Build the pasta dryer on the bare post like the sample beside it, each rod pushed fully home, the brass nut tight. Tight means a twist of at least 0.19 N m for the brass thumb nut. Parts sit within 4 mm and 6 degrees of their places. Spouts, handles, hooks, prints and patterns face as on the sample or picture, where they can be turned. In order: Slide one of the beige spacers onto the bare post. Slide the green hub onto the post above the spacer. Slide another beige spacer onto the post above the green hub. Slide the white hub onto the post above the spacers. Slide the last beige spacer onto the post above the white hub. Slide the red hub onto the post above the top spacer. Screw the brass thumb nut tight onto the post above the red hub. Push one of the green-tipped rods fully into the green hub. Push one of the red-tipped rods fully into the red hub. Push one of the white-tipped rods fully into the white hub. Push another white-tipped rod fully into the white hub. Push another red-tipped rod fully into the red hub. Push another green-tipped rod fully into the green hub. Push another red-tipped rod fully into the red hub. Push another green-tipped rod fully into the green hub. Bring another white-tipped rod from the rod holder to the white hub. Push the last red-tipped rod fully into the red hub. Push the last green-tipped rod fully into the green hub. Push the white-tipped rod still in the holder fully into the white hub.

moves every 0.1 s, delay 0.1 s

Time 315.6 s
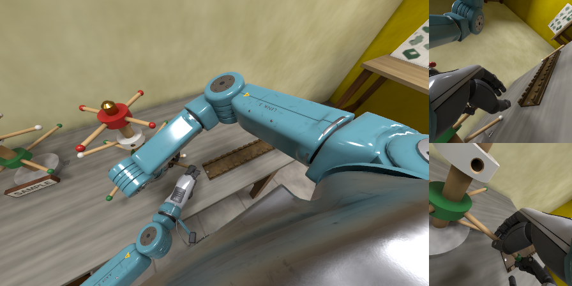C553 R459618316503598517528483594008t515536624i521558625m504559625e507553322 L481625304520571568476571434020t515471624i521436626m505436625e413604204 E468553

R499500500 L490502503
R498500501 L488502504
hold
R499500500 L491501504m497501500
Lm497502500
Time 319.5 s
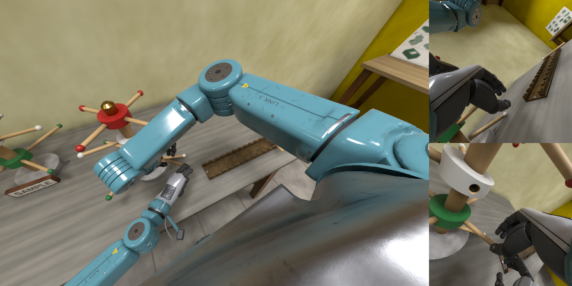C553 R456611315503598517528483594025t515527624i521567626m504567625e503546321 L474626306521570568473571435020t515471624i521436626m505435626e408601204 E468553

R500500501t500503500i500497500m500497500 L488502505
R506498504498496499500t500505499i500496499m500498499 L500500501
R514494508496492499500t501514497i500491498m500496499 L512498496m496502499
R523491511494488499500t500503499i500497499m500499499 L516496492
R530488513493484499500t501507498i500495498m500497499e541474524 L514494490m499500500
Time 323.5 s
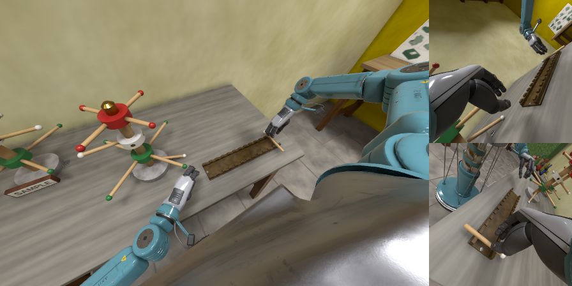C553 R570629361509599505412510454018t515531625i521563625m504563625e604542316 L481624302519571568476571433020t515471624i521436626m504436626e412603203 E468553

hold
hold
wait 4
R501499499
hold
hold
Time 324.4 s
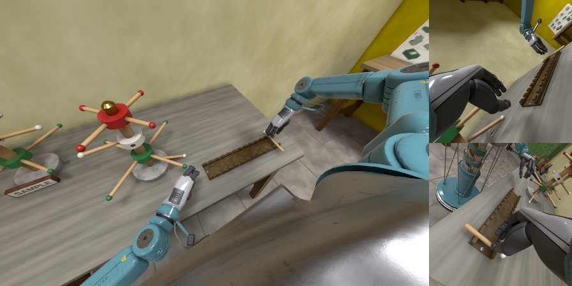C553 R571629361509599505412510454018t515531625i521563625m504563625e604542316 L481624302519571568476571433020t515471624i521436626m504436626e412603203 E468553

hold
R501512500
R502523500
R501526501
R500521500
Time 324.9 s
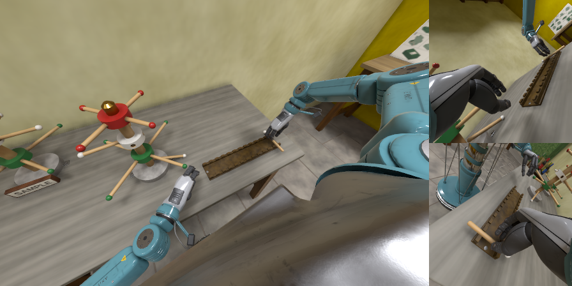C553 R571635361509599505412510454018t515531625i521563625m504563625e602544318 L481624302519571568476571433020t515471624i521436626m504436626e412603203 E468553

R500512500
hold
R500500500
hold
Rt500505500i500498500m500497500 L500499500
Rt500507500i500495500m500495500 L501492503498503501500
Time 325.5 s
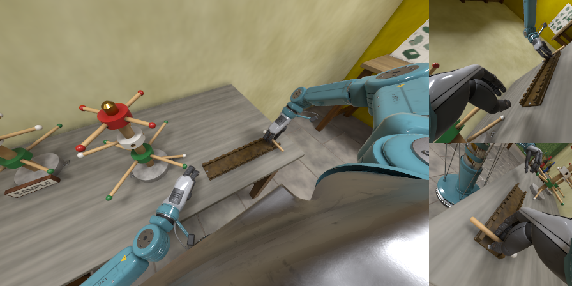C553 R571640361509599505412510454018t515531625i521563625m504563625e599546320 L481624302519571568476571433020t515471624i521436626m504436626e412603203 E468553

Rm500495500 L501484507496506503500
Rt500506500i500495500m500494500 L502476511493509505500e470470544
Rt501503499i500499499m500499499 L502471512491512507500e467458553
Rt501507497i500497498m500498498 L498470508491513508500e467449549
R501499500t501511496i499495498m500497498 L494470503491512509500
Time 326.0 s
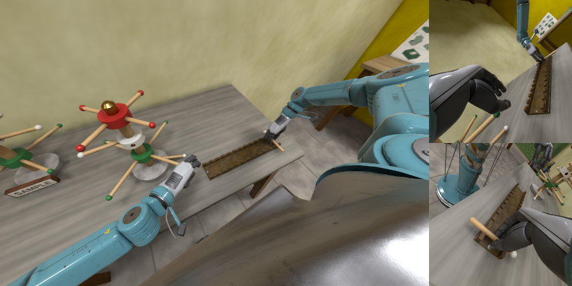C553 R571640361509599505412510454009t515536625i521560625m504560626e600546319 L481613306522579557460561431020t515471624i521436626m504436626e401592220 E468553

R500488500t501511496i499493498m500496498 L489471498490511510500
R499477499499501500500 L485473493490511511500
R492473496497504498500 L482475489491511511500
R483475492494507497500 L480476486491510511500
R474477487491511495500 L479477485491510511500
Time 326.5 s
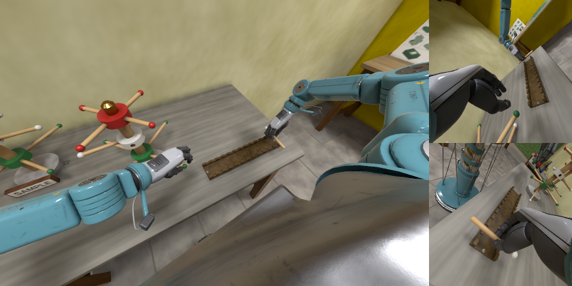C553 R569630360511599502410511457008t515537624i521560625m504560625e603543317 L474599302515591539436539434020t515471624i521436626m504436626e387559235 E468553

R468478483488515494500 L480479483490510512500e494426500
R465478481487517494500 L481481481489509512500
R464480481487517494500 L481482481488508511500
R465482481487517493500 L481484480488508511500
R466483482487518493500 L482486479488508511500
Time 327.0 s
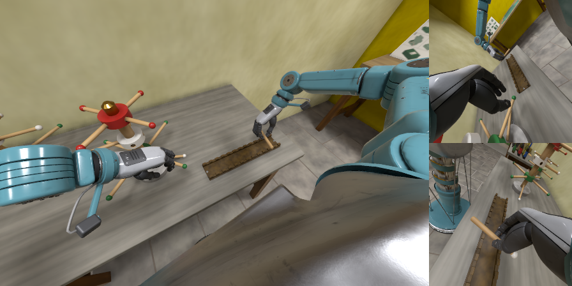C553 R552619350519595476403515481008t515537624i521560625m504560625e603541317 L462589292500598519420511441020t515471624i521436626m504436626e384523234 E468553

R467485483487518494500 L484488478487507510500
R468486483487517494500 L485489477486506510500
R469487483487517493500 L485491477486506510500
R470488484487518493500 L486493479487506509500
R471489484487517494500 L488496484490505507500
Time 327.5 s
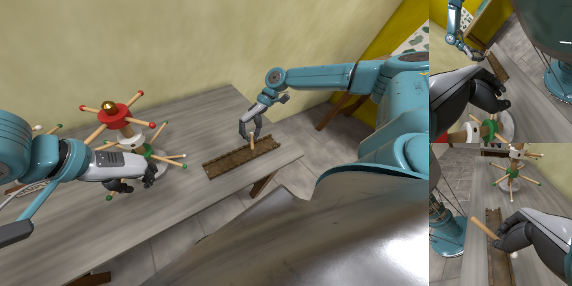C553 R534611339519584449404527508008t515537624i521560625m504560625e599540320 L453583279482598497414483452020t515471624i521436626m504436626e388506228 E468553

R472489484487517494500e490495508 L491499489493503505500
R473490485487517493500 L495500495
R474491485487517493500
R475492484488517493500 L500500500
R475492484488517493500t500509497
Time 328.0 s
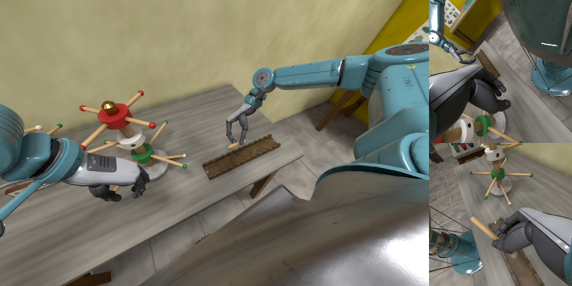C553 R519605329509567426414543528008t515537624i521560625m504560625e594538324 L449582274476597490413474457020t515471624i521436626m504436626e388506227 E468553

R475492485487518493500
R475493485487518493500
R476494485487517493500e490497506
R475494485487517494500e490496506
R475495485487517494500
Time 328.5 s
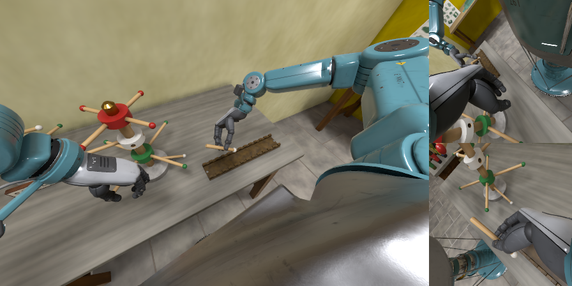C553 R505600320491547412433562540008t514537624i521559625m504560625e590537327 L449583274476597490413474457020t515471624i521436626m504436626e387506227 E468553

R475495485487517494500
R474495486487516494500
R474496485487516494500
R473497485486517494500
R472497486486517494500
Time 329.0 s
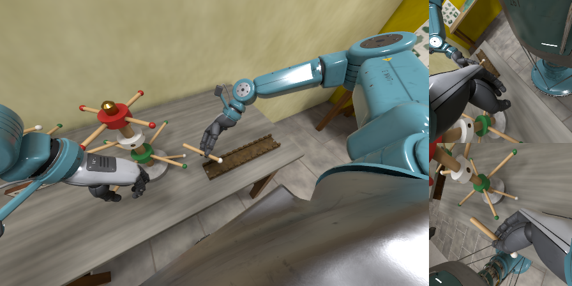C553 R490597312467527410454579541008t514537624i521559625m504560625e584536330 L450582274476597490413474457020t515471624i521436626m504436626e388506227 E468553

R472498486486517494500
R471499486486516495500
R470499486486516495500e482507507
R470500486486517495500e483508506
R469500487486517496500e478502507
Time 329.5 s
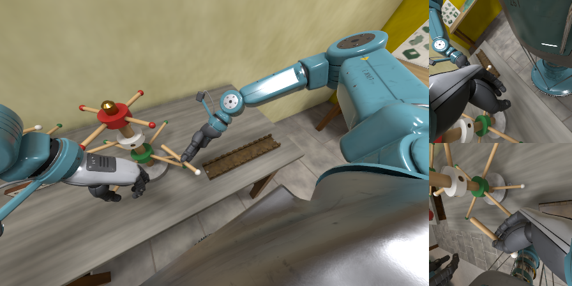C553 R474595304443509419474592529008t514537624i521559625m504560625e575537334 L450582274476597490413474457020t515471624i521436626m504436626e388505227 E468553

R468500487486516496500e472499507
R468502487485516495500e470499507
R467501488485517496500e469497506
R467501489486516496500e463496504
R469500491487515496500
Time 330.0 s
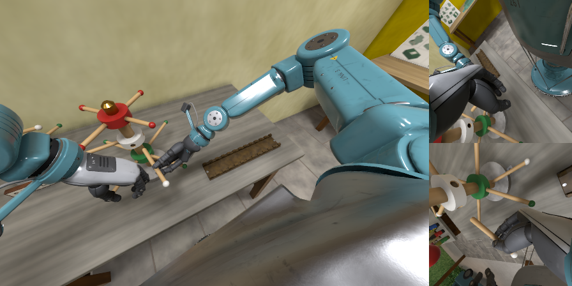C553 R455595298421495439487599508008t514537624i521559625m504560625e560538337 L450582274476597490413474457020t515471624i521436626m504436626e388506227 E468553

R474500496490512496500
R480500501493509497500
R490500501
R497500501499501500500 L500500500
hold
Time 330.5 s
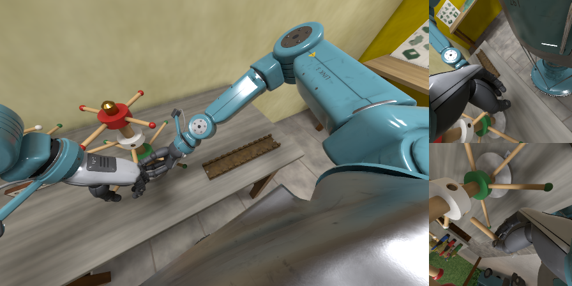C553 R444595297412492454493600496008t514537624i521559625m504560625e546535338 L450582274476597490413474457020t515471624i521436626m504436626e388506227 E468553

hold
hold
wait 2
R499500504500501500500
R497499508501502500500 L499502500
R497499509501502501500 L496512502
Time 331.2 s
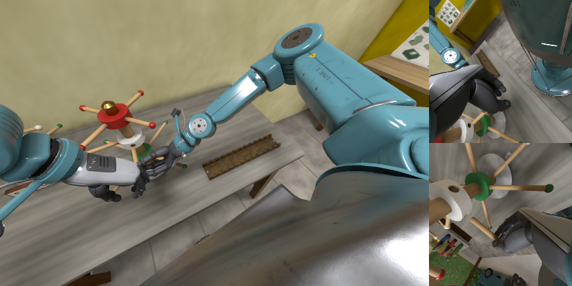C553 R444595299411491454492600496008t514537624i521559625m504560625e547536338 L449582274476597490413474457020t515471624i521436626m504436626e387506227 E468553

R497500507 L492522503
R498501505 L491525503e498511505
L492522503
L494513505
L495505507
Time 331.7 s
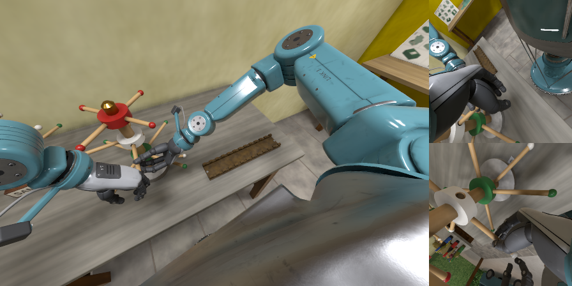C553 R443595301411491455491600497008t514537624i521559625m504560625e547537338 L446593276476597490413474457020t515471624i521436626m504436626e386510229 E468553

L496501507
L497499506
L497499506
L497499506
R499500500 L496499508500500500500
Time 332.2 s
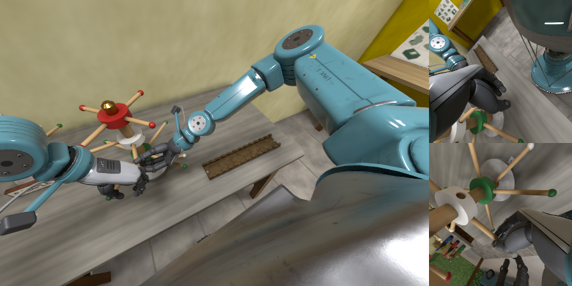C553 R443595302411491456491600497008t515537624i521559625m504560625e547536338 L444593279476597490413474458020t515471624i521436626m505436626e386512230 E468553

R499500501 L496499510
L496499509
Rt499509497m501496498 Lm497500499
hold
hold
Rt499504499i500496499m500498500
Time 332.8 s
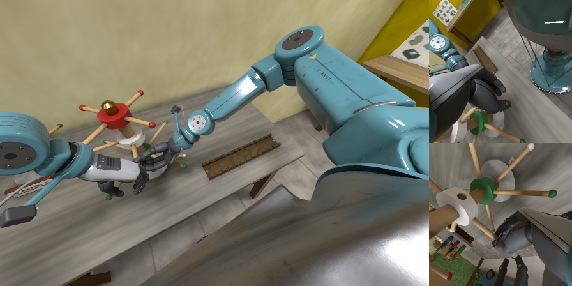C553 R443595302411491456491600498008t515537624i521559625m504560625e547537338 L443593280477597489412474460020t515471624i521436626m506436625e386513231 E468553

Rt501500500i499500500m499500500
Rt500499500i500501500m499501500 L496499507
Rt500498500i500502500m500502500 Lm497500501
Rt499498500i500502500m500502500
Rt499497500i500503500m500503500
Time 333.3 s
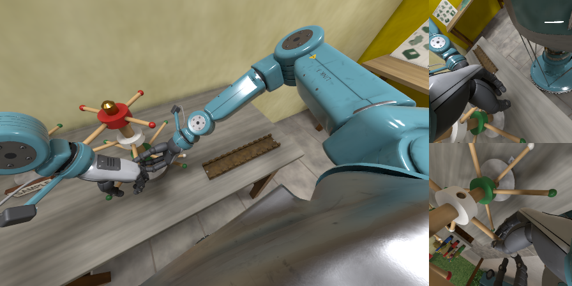C553 R443595302411491455491600497012t515535624i521562625m504562625e547537338 L443593280476597489412474460020t515471624i521436626m505435625e386513231 E468553

R499501502t500493500i500506500m500506500 Lm496501500
Rt500493500i500504500m500504500 Lm496502499
hold
hold
L496499508
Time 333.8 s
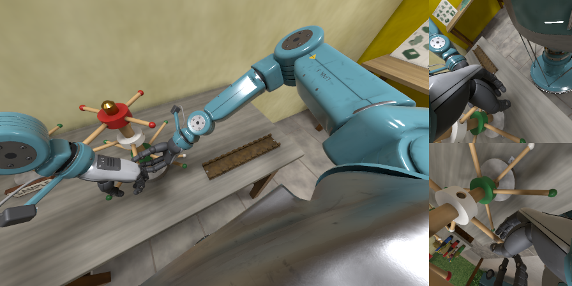C553 R442595302411491455491600497024t515527624i521567626m504567625e547537338 L443593280477597489412474460020t515471624i521436626m503436625e386514231 E468553

R499501502 L496499509
R502501505 L494499512
R507501509 L491499516m498500500
R511502511 L490499520
R512502511 L490498521
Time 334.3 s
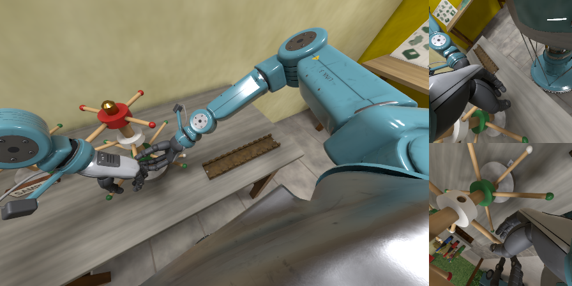C553 R445595304411491456491600498025t515527624i521567625m504567625e549538338 L442593283476597489412474460020t515471624i521436626m503436625e386514232 E468553

R509502509 L491498517e504498505
Lm498500500e502496501
L493499513
hold
hold
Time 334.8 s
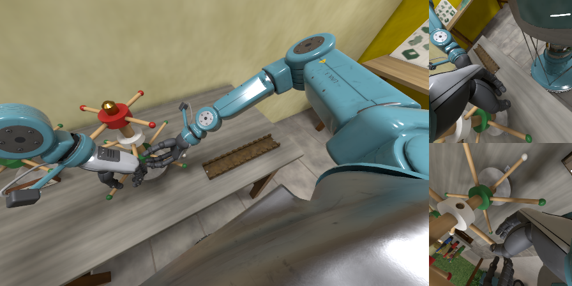C553 R448595307411491455491600497025t515527624i521567625m504567625e554540338 L441593285477597488412474461020t515471624i521436626m505435625e386515234 E468553

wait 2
Lm496501500
R498502504
hold
R498502504
Lm496502499
hold
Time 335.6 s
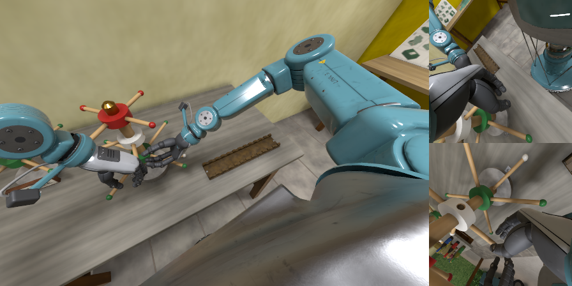C553 R447595307411491455491600498025t515527624i521567625m504567625e554540338 L441593285476597489412474461020t515471624i521436626m505435626e386515234 E468553

Lm495502499
R502501506502499499500t500504499i500498499m500499499 L497499505
R509501514505496499500t501514497i500491498m501495499 L503500493
R516501524509493499500t500504500i500498500m500499500 L507499487
R522500530512490499500t501513496i500492498m500496499 L509495486m497501500
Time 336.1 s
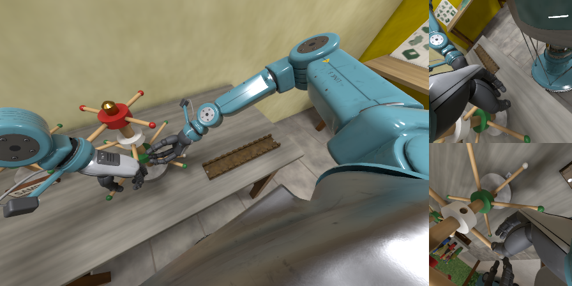C553 R450596310413494452492600502013t515535623i521562624m504564625e557539338 L442593282476597490412474459020t515471624i521436626m501436625e386514232 E468553

R525499533514488498500t500495502i501502501m500500501 L507493490m502500500
R526499534514488498500 L503496496m503499501
R526500534515489498500 L500500499m504499500
R525503532515489498500 Lm502499500
R523506528516490498500
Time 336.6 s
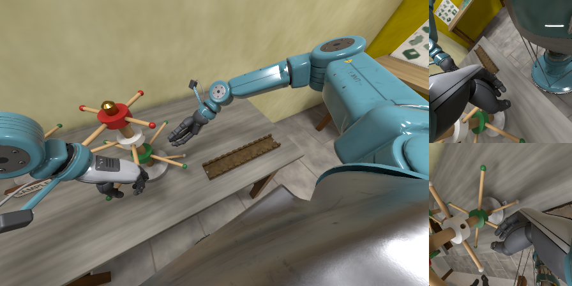C553 R464596328425512435492596527017t515531625i522563625m504564626e568540336 L444591279476597490413474458020t515471624i521436626m503436625e386512230 E468553

R521511524516491497500
R519514520517492497500
R517518517518494497500
R515523512518495496500
R513526508518497496500e500492500
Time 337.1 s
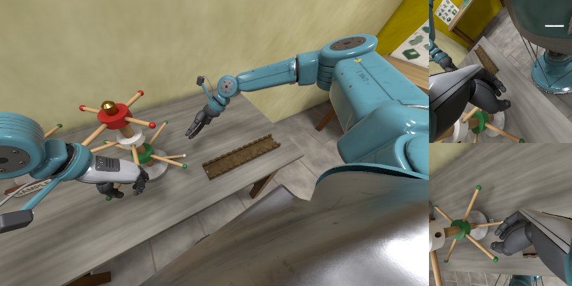C553 R475605339436537433491583554018t515531625i522563625m504564626e572539335 L444591279476597490413474458020t515471624i521436626m504436625e386512230 E468553

R511529505518498496500e497495501
R510532501518498495500e497503501
R508533498518499495500e499511500
R505532497519499496500e497516500
R501530497519498496500
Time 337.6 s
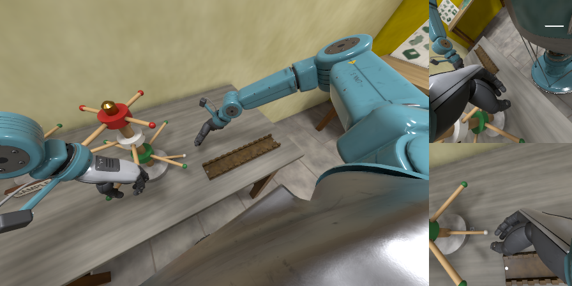C553 R481622341443562447494561579018t515531625i522563625m504564626e572539335 L444591279476597490413474458020t515471624i521436626m504436625e386512230 E468553

R496526496519496496500
R491520496518495496500
R487514497517494496500
R482507496515492496500
R476501495513491495500
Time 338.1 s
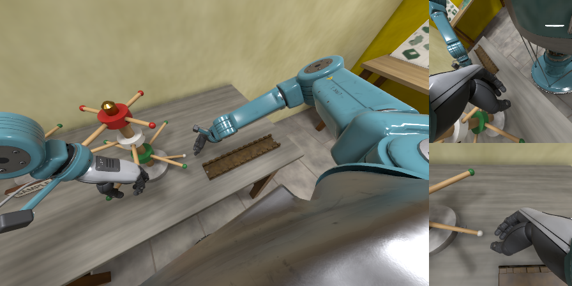C553 R477634339452581466489534594018t515531625i522563625m504564626e566550335 L444592279476597490413474458020t515471624i521436626m504436625e386512230 E468553

R471494495512489495500e466496505
R465487495511487495500e461488505
R462484494510486494500e459486503
R460485493509486494500e458486500
R466490495508488495500e463490498
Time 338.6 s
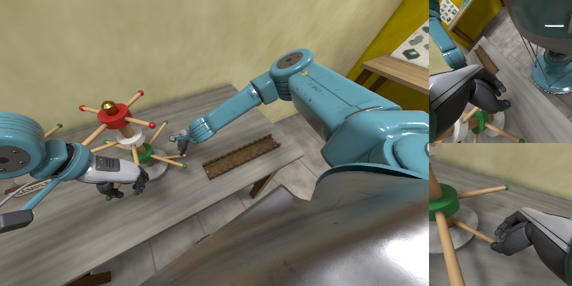C553 R460630336467591474470516594018t515531625i522563625m504564626e548547337 L444592279476597490413474458020t515471624i521436626m504436625e386512230 E468553

R475497496506491497500e473495497
R486501498504495498500
R494501499
hold
hold
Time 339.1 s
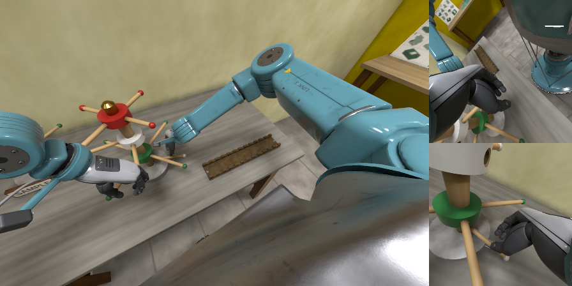C553 R451628335474594478460510591018t515531625i522563625m504564626e535544336 L444591279476597490413474458020t515471624i521436626m504436625e386512230 E468553

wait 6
R501500499
R502499498
hold
hold
hold
R501513501500500501500
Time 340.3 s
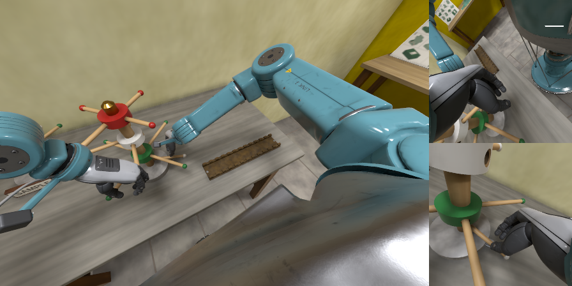C553 R451628334474594478460510591018t515531625i522563625m504564626e536544336 L444591279476597490413474458020t515471624i521436626m504436625e386512230 E468553

R503524502
R503527502499501501500
R501521501
R500512500500500501500
hold
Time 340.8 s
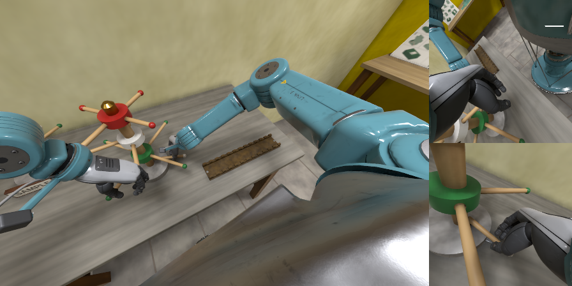C553 R452638335472594478461510591018t515531625i522563625m504564626e536552335 L444591279476597490413474458020t515471624i521436626m504436625e386512230 E468553

R500501500
hold
Rt500504500i500498500m500496500 L499498500
Rt500507500i500495500m500494500 L497489501500496499500e499493493
Rm500494499 L494479502501492498500e498489486
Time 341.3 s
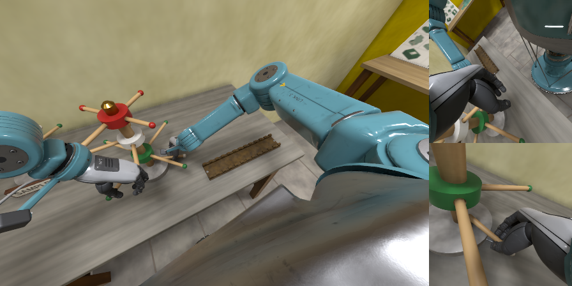C553 R452639335472593478460510591014t515533625i522562625m504562626e536553335 L444591279477597489413474457020t515471624i521436626m504436625e386512230 E468553

Rt500506499i500495500m500494499 L491468503501488496500e496488479
Rt500504498i499499499m500498499 L489461503501485495500
Rt500508497i499496498m500498499 L488459504501483495500
R500498500t501512496i499494497m500497498 L487461503501483495500
R500489500e499489502 L487464503502483495500
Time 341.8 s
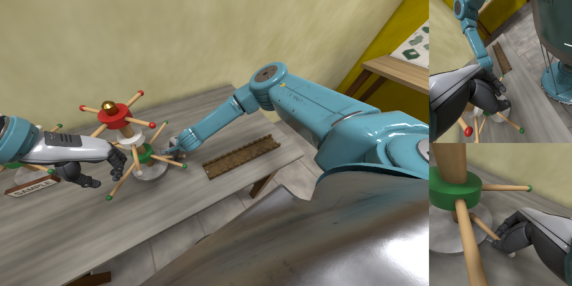C553 R452639335472593478460510591008t515536624i521559625m504559626e536553335 L439572280487598487426482436020t515471624i521436626m504436625e384506218 E468553

R501479501500500499500 L487469503502483495500
R507481502500500497500 L487474503501483495500e500493481
R513489505499500495500 L488477504501483495500e501493483
R519501509498500493500 L488479504501483495500e501494483
R523508510499500491500 L487481503501483495500
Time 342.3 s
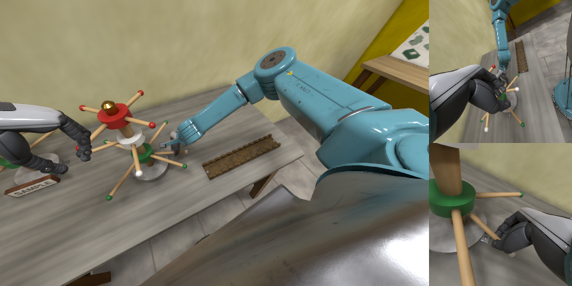C553 R456632336477595477461512591008t515536624i521559625m504559625e538546336 L433557282501599488449490415020t515471624i521436626m504436625e383502207 E468553

R524503508501500491500 L487483503501482495500
R523492506503499492500e516494502 L487483503502483495500
R522478503506497494500e521487503 L487482503502483495500
R521466501508495495500e519476502 L488482503501483495500
R517456500510494496500e518469501 L487483503501483495500
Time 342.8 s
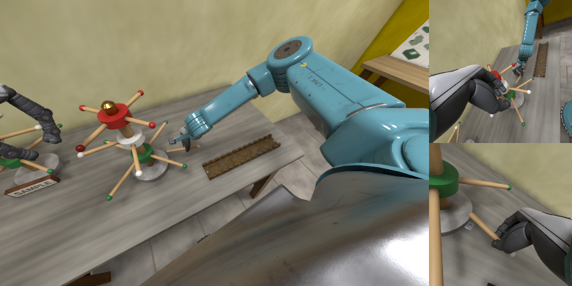C553 R469628340490598483460512591008t515536624i521559625m504559625e544541337 L426547284514599493478496402020t515471624i521436626m504436625e383501198 E468553

R514452499510494496500e516467499 L487483502502483495500e498504491
R508453500508495496500e511468497 L488484502502483495500
R501456503506496496500e504470496 L489485502501485495500e499502494
R492464506502498496500e495475496 L491488502501488497500e499503498
R483471508499500496500 L494492502501492498500
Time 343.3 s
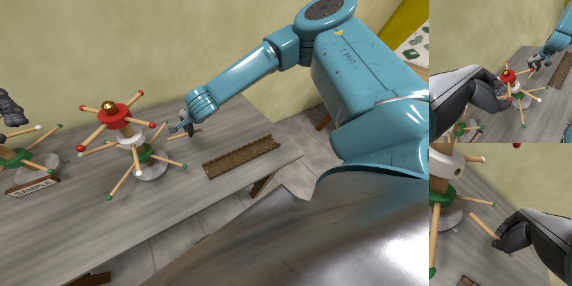C553 R474604341498600497452502588008t515536624i521559625m504559625e551525337 L420538285524597502508500400020t515471624i521436626m504436625e383501194 E468553

R473477507497501496500 L497496501500496499500
R468482502496501496500t500511497 L499498500
R470489497 L500500500500500500500
R477495494
R488499496
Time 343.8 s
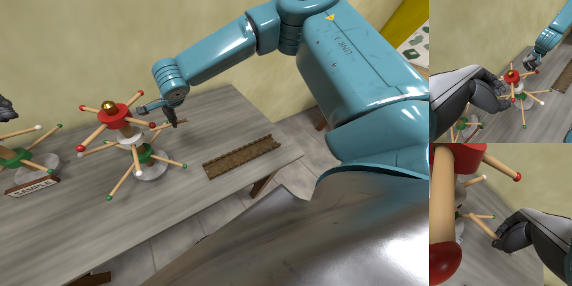C553 R459594342504600492454509588008t515537625i521559625m504559625e537518334 L419536286526597503513500401020t515471624i521436626m504436625e383502193 E468553

hold
R500500500
hold
hold
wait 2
L510508500499498500500
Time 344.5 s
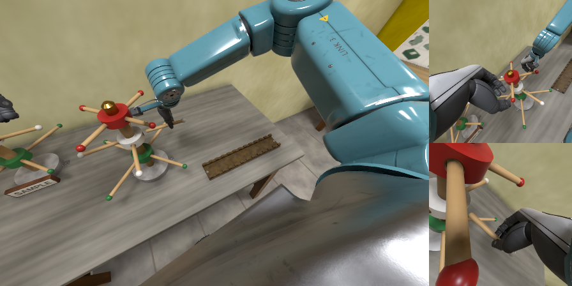C553 R458594341504600493454508588008t515537625i521559625m504559625e536518334 L419537286525597503513500401020t515471624i521436626m504436625e383502193 E468553

L521518500498496501500
L530526500497494502500
L537532499496492502500e509485522
L540535499496491502500e510486531
L541535500497492502500
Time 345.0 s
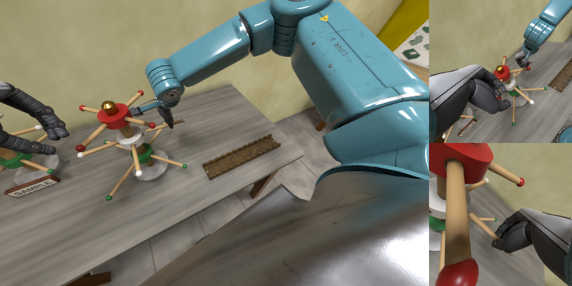C553 R458594341504600493454508588008t515537625i521559625m504559625e536518334 L433549285523597501523495403020t515471624i521436626m504435625e386497199 E468553

L541535501497492502500
R500500500499500500500 L542535501496491502500
L542535503497492502500
L542534506498492502500
L541532510500493502500e545497555
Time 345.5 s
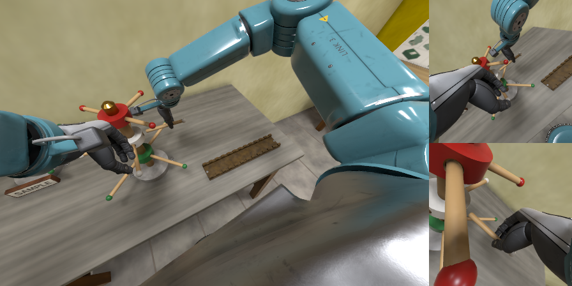C553 R458594341504600492454509588008t515537625i521559625m504559625e536518334 L455568286518598498538491408020t515471624i521436626m504435625e398488224 E468553

L540530515502494502500e549503552
L537527520503496503500e546509546
L533522525505498503500e541515539
L528516531508500504500e528526535
Re499496499 L524511536511501504500e516537533
